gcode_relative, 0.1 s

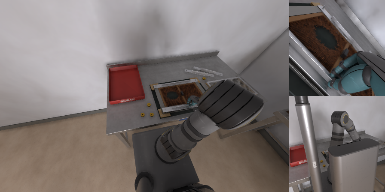R 286 -240 37, 0 0 -100, 100 0 0, 0, tips 13 35 104, 20 45 105, 6 45 106. Base. Head -12 54. Camera 10 143 629, 57 -12 -81, -20 -98 0

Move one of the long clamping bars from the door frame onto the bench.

G91 G1 X0.2 Y-0.2 Z6.6 A0.0 B0.0 C0.5 S0.0
